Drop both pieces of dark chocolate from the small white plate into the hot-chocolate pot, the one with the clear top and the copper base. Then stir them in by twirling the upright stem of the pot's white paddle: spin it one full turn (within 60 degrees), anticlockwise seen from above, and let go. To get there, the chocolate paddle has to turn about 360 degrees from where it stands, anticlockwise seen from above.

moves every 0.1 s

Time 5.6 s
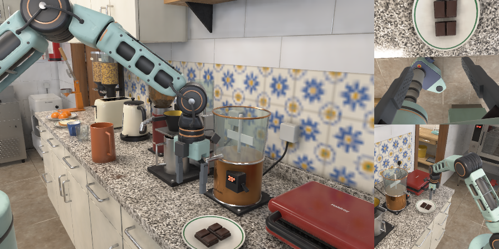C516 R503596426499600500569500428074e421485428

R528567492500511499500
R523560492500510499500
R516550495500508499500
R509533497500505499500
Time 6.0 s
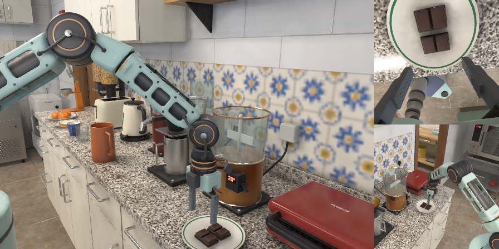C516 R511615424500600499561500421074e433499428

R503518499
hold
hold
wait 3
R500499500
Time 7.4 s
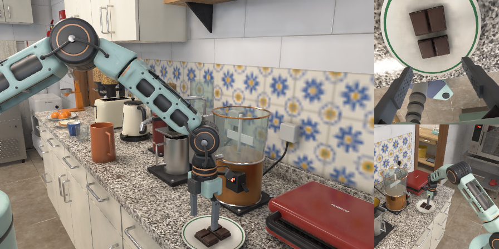C516 R511618423500600500560500420074e434502428

R505517505
R507529507
R507536506
R505535504
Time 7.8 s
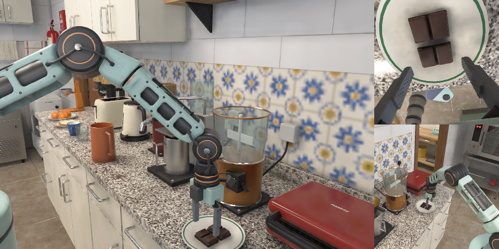C516 R513625425500600500560500420074e438507429

R503530502
R501519501
hold
hold
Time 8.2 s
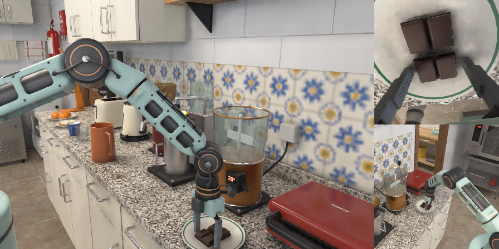C516 R514633426500600500560500420074e440513430

R500500500501500500482
hold
hold
hold
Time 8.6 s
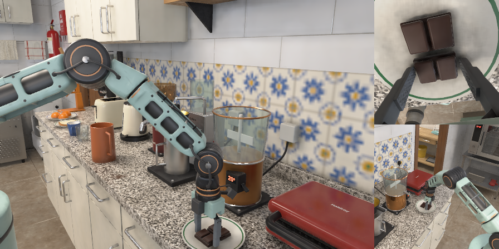C516 R514633426500600500560500420059e440513429

hold
R500499499500500500495
hold
hold
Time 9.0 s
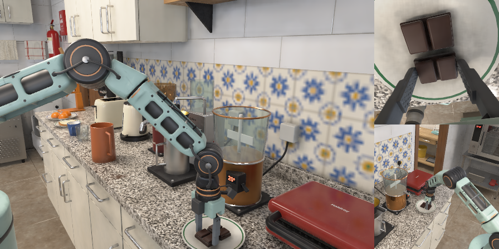C516 R514633426500600500560500420058e440513429

hold
hold
R500488501500500499500
R500476501500500498500
R501457503501500497500
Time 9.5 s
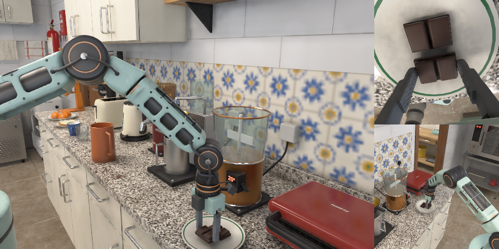C516 R514629426501600500560500420058e439511429

R501444504501500496500
R503434508502500496500
R504429511502500495500
R505428514502501495500
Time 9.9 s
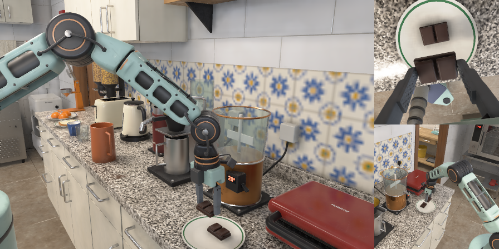C516 R515609429506600502560498420058e433499429

R507428516502501495500
R508428519502501495500
R510429522502500495500
R511431526502500495500
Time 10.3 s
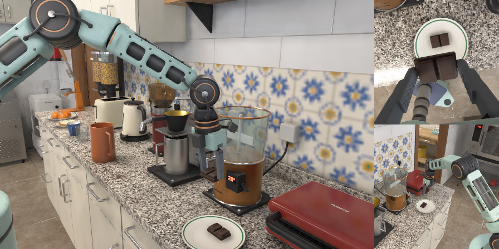C516 R518586435512599504559496420058e425489429

R512432528502500495500
R513434531503501495500
R515436535503501494500
R517439539503501494500
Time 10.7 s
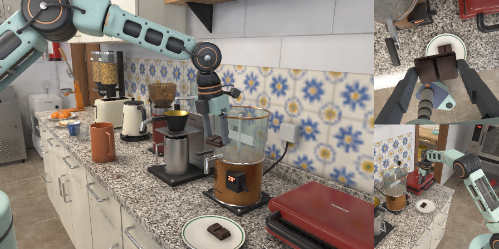C516 R522565445518598507558495419058e420484430

R519443544503500494500
R521448549503500495500
R523456553503500495500
R524468556503501495500
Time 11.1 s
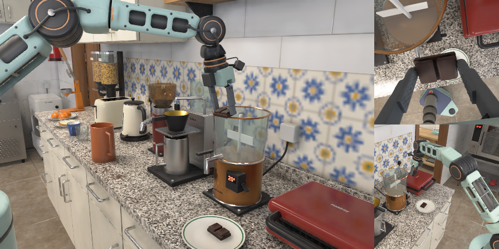C516 R529549460523597510558494419058e422488434

R524481557502501495500
R522496552502501495500
R519511545502500496500
R515527535
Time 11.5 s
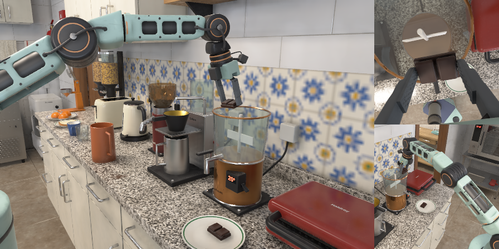C516 R536548476528595511557493418058e429500440

R511538526
R507541517500500501500
R504537510500500502516
R502525505
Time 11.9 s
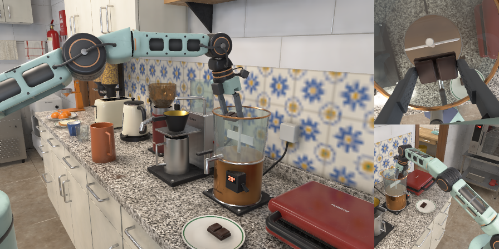C516 R538560482527596512557494418059e433509443

hold
hold
hold
hold
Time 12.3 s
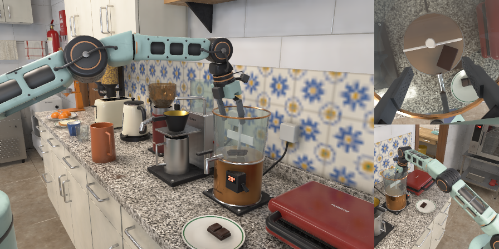C516 R538562482527596512557494418074e434511444

hold
hold
hold
R500489499500500499500
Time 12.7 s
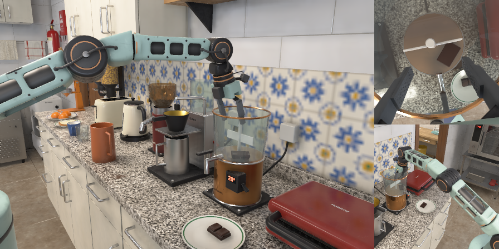C516 R538562482527596512557494418074e434511444

R499477499501501497500
R498464495503504497500
R496457490504509498500
R494458478505514501500
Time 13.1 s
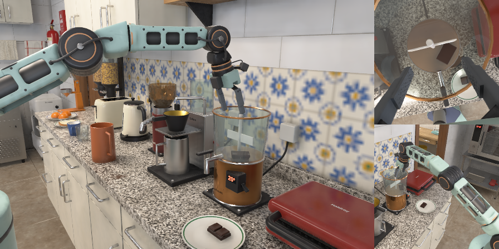C516 R538552481530594513553495415074e431506443

R492463466504518504500
R487473453504521506500e485469486
R484484444504523507500e483466486
R483500440504524508500
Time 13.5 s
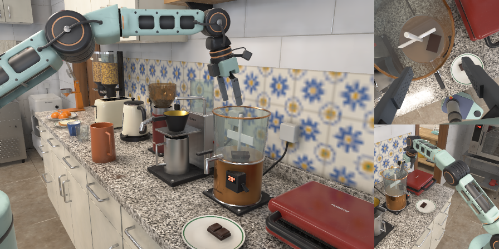C516 R534543467527596511532502405074e427497438

R483513440504525508480
R485528444503525508500
R486539449503525508500
R488548457502525508500
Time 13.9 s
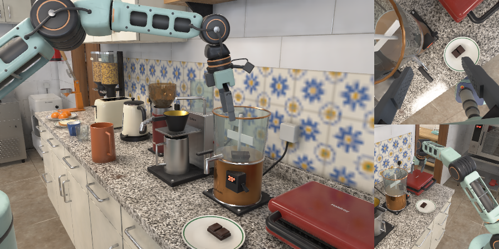C516 R529552449521597508505507400072e423489434

R489553463502525508500
R492557469502525507500
R492560473502525507500
R494562477501525507500
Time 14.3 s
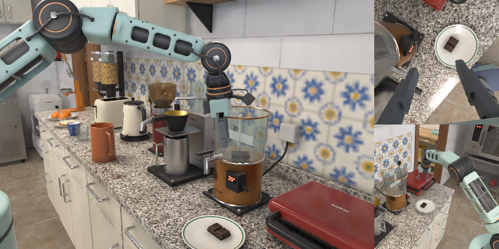C516 R526570439515599506477509403054e424491434

R495563480501525507500
R496564484501525507500
R496565487501525507500
R496565489500525506500
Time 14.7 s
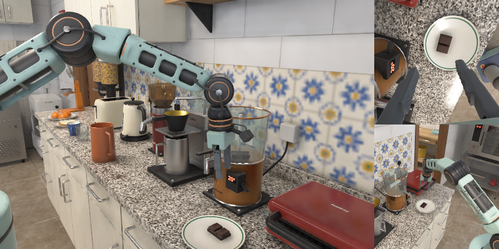C516 R525591434508600504450507413054e430499435

R497565491499525506500
R498565493499525506500
R498563495499524505500
R499555497499521504500
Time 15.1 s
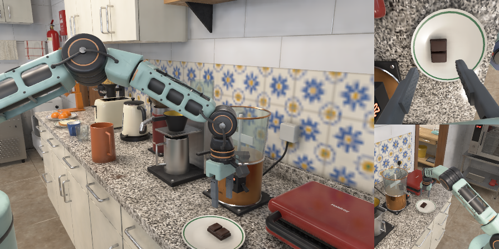C516 R524611432503600501428502430054e436511438

R499543498499517503500
R499526499
R500513499500505501500
hold
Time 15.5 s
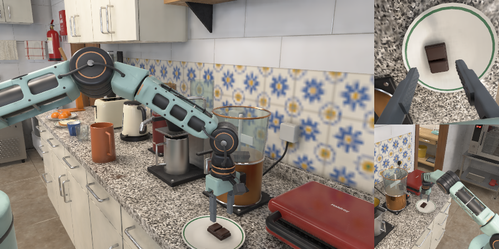C516 R524621432500600500421500439054e439519439

hold
hold
R498507502
R497515504
R496527505
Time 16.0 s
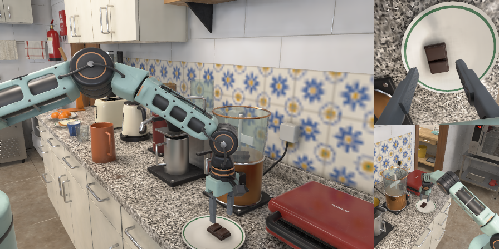C516 R524622432500600500421500439054e440519439

R497533504500501500500
R497533502
R498526501
R499517500500500500500
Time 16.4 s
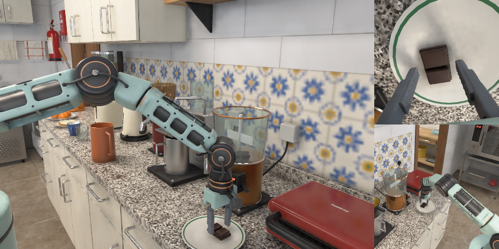C516 R523632433500600500420500440054e441525440

Re501508504
hold
R500501499500500500482
hold
